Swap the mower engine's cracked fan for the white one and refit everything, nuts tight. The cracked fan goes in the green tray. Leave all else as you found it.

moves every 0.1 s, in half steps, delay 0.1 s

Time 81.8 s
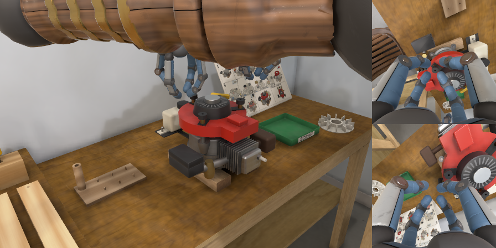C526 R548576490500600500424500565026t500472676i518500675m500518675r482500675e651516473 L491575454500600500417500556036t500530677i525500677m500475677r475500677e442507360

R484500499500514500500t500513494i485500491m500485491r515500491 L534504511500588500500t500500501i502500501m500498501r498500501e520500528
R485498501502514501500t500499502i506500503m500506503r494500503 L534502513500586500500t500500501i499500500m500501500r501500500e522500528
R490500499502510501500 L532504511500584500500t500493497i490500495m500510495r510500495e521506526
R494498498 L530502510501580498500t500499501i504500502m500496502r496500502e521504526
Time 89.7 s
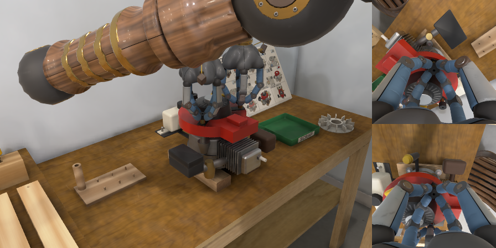C526 R537595484500600500503500400019t500480677i520501677m498520677r480498677e639513502 L505595459500600500432500427020t500520677i520501677m501480677r480499677e431539386

R500496498500410500500e491482502 L502496498500408500500
R500496498500410500500 L500496498500410500500
R500496498500410500500 L500496498500410500500e518530502
R500496498500410500500 L502496498498408500500i467494477m494532478r532507478
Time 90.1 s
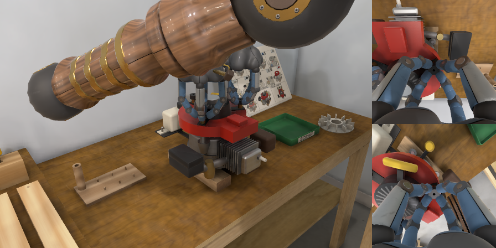C526 R537595484500600500567499426020t500480677i520500678m500520677r480499677e639510502 L505595459500600501495501400020t500520677i520501677m501480677r480499677e434547385

R500496498500410502500t499522486i466493476r533507477e496488501 L502496498498408500500e520532502
R502496498500416502500 L500496498500416500500
R500496498502448500500 L500496498500450502500
R500496498500482500500 L500496498500484502500
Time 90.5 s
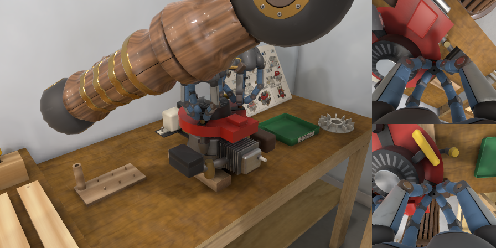C526 R537595484500600500598500480020t500480677i520500678m500520677r480500677e638507503 L505595459500600500556500417020t500520677i520500677m500480677r480500677e438555384

hold
hold
Rt500517490i473497483m503474483r525503484 L500494498t500482489i475497484m498525484r525503484e493486503
R500494500502508500500t500506497i490499495m501490495r509501496 L500492498500506498500t500494497i491499496m499509496r509501496e483468502
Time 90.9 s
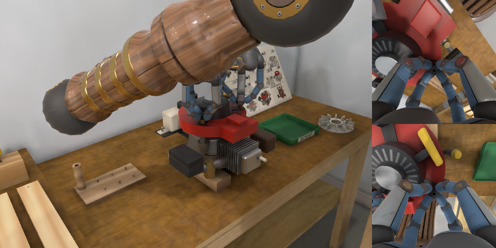C526 R537595484500600500599500484020t500480677i520498678m501520677r481501677e638507503 L505595459499600499558500419020t500520677i520500677m499480677r480501677e439555385

R502488500502534500500t500499500i500501500m499500500r500499500 L500486498500532498500t500501500i501500500m500499500r499500500e476450507
R502482500500558500500t500499500i501500500m500501500r499500500 L501480496502558500500t500501500e477448509
R500480498500572500500t500499499i501500499m500501499r499500499 L501480496502572500500t500501499i501500499m500499499r499500499e482456506
R501488496500584500500t500498499i502500499m500501499r499500498 L501490496500582500500t500501499i502500499m500498499r498500499e487464505
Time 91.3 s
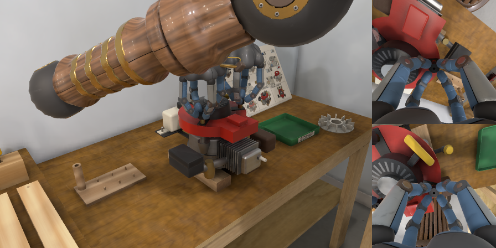C526 R537593484500600500589500455024t500478678i521498678m501522678r478501678e639507502 L505593459499600500531500405024t500522678i521500677m499479677r478501678e435546386

R501498496500590500500t500497500i504501500m500503500r497499500 L500498498498588500500t500503501i503500501m500496501r496499501e489468506
R500500500500590500500t500497501i504501501m500504501r496499501 L500500500498590500500t500504501i504500501m501496501r496499501
R500500500500590500500t500497501i503501501m499504501r496499502e498510500 L500498500500590500500i504500501m501496501
R502498498500590500500i502501501 L500498498500590500500t500502501i503500501m501497501r498500501
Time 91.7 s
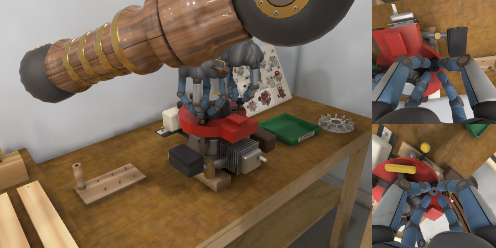C526 R537592484500600500540500409030t500475678i525499678m501525678r476500678e639509502 L505592459499600500464500407031t500525678i524500678m499475678r475500678e432539387

R503498497500590500500t500498501r498500501 L501498496500590500500e491470504
R501498496500590500500 L503498497500590500500
R500498498500590500500i501500500r499500500e496512499 L500498498500590500500t500501500
R500498498500590500500 L500500498500590500500
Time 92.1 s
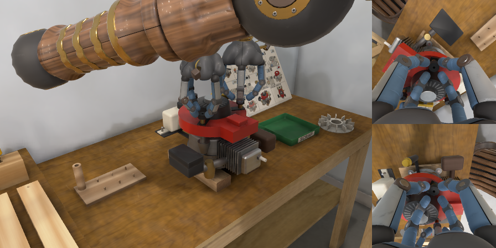C526 R537592484500600500472500404034t500473679i526500679m500527679r474500679e640512502 L505592459499600500413499451034t500527679i527500678m500473678r473500679e430532388

R500498498500590500500 L500498498500590498500e495474503
R500500498500588500500 L500498498500590498500
R500500498500588500500e494514499 L500498498500590500500
R502498498500590500500 L501498496500590500500e497474505
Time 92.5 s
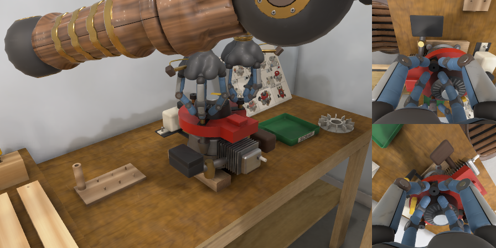C526 R537592484499600500417500444034t500473679i527500679m500527679r473500679e640515502 L505592459500600500402500519035t500527679i527500678m500473678r473500679e428526388

R502498498500590500500 L500496498502590500500
R501498496500590500500 L500498498502590500500
R499498496500590500500e495522497 L502500498500590500500e497480503
R500498498500590500500 L500498498500590500500
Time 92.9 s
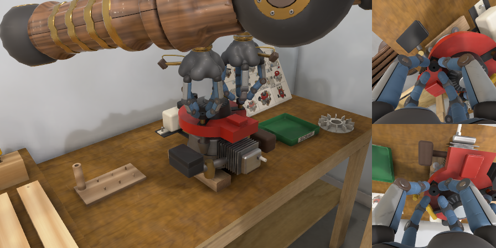C526 R537592484500600500401500510034t500473679i527500679m500527679r473500679e640519501 L505592458500600500437500578035t500528679i527500678m500473678r473500679e427521389

R500504498500590500500e499526496 L500502498500590500500
R502514498500590500500 L500512498500590500500
R500516498500572500500t500505500i496500500m500496500r505500500e497524495 L500514498500570500500t500495500i496500500m500504500r505500500
R500508498500534500500t500511500i490500500m500490500r510500500 L502508498500534500500t500489500i490500500m500510500r511500500
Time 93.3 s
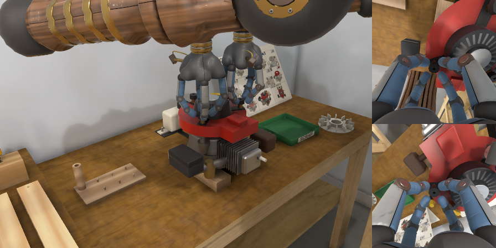C526 R537594484500600500429500571034t500473679i527500679m500527679r473500679e640525500 L505594458500600500500500600035t500527679i527500678m500473678r473500679e427517389

R500500498500490500500t500503498i496500498m500496498r504500498 L500500498500490500500t500497499i497500499m500503499r504500498
R500498498500444500500t500510494i484500492m500484492r516500492 L501498496500444500500t500490494i484500492m500516492r516500491e500512498
R500498498500418500500t500519488i473500483m501473483r527500483 L501500496502416500500t500481488i473500483m500527483r528500482
R500496498500410500500t500525485i466499476m501466476r535500476e497476505 L500498498502410500500t500475484i465499476m500534477r536500476
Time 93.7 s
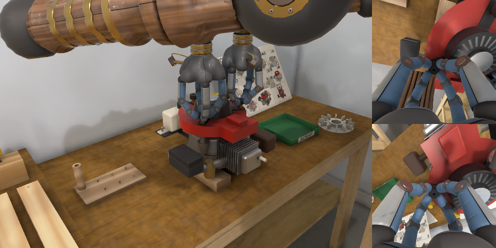C526 R537595484500600500417500556021t500479677i521500677m499520677r480500677e640524500 L505595458500600500480500598021t500521678i521500678m500480677r480500678e427518389

R500494498500408500500i467499477m501467477r533501477 L500496498500410500500e502520498
R500494498500410500500 L500496498500410500500r534500476
R501494496500410500500 L500496498500410500500
R501494496500410500500r532500477e497478503 L500496498500410500500e504522499
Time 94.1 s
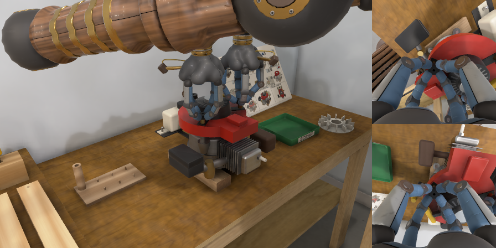C526 R537595484500600500401500489019t500481677i520500677m500519677r481500677e640520501 L505595459500600500422500563019t500519677i520500677m500481677r481500677e428523388

R500494498500410500500 L500496498500410500500
R500494498500410500500e495480503 L501496496500410500500
R501494496500410500500 L501496496500408500500
R501494496500410500500e493482503 L502496498500408500500
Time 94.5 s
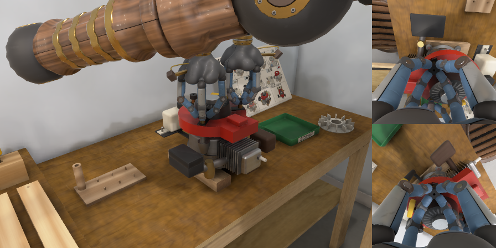C526 R537595484500600500431500428019t500481677i520500677m500520677r481500677e639515502 L505595459500600501400500498019t500519677i520500677m500481677r481500677e428529387

R500494498500408500500 L502496498500410500500e511524505
R500494498500408500500 L500496498500410500500
R502494498500410502500e496484501 L500496498500410500500m499532478r534501477
R502494498500410502500 L502496498498410500500
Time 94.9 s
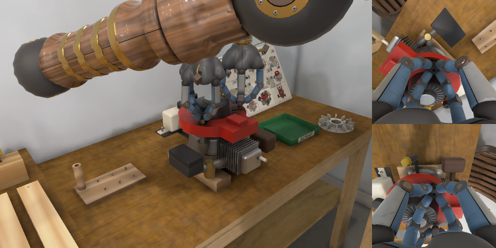C526 R537595484500600500494500400019t500481677i520500677m500520677r481500677e639512502 L505595459500600501425501434019t500519677i520500677m500481677r481500677e430536386

R500496498500410500500 L502496498498410500500e512526503
R500494498500410500500 L500496498500410500500
R502494498502410500500e494488501 L501496496500410500500
R502494498502410500500 L503496497500410500500
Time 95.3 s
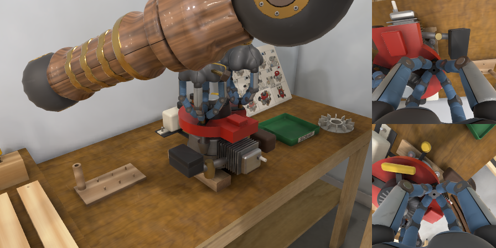C526 R537595484500600500559500420019t500481677i520500677m500520677r481500677e638509502 L505595459500600500485500401019t500519677i520500677m500481677r481500678e433543386

R502494498500410500500e496486501 L502496498500410502500
R502494498500410500500 L502496498500410500500
R502494498500428500500 L500496498500428500500e513526499
R500494498500464500500 L500496498500464500500
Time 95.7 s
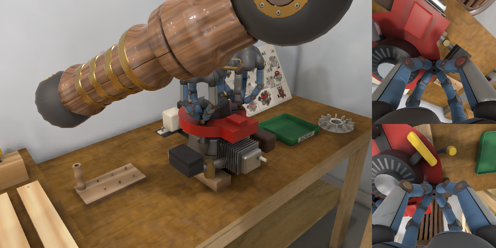C526 R537595484500600500597500475019t500481677i520500677m500520677r481500677e638506503 L505595459500600500551500414019t500519677i520500677m500481677r481501678e437551385

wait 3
Lt500477486i467501477m501532478r534501476
L502494498
hold
hold
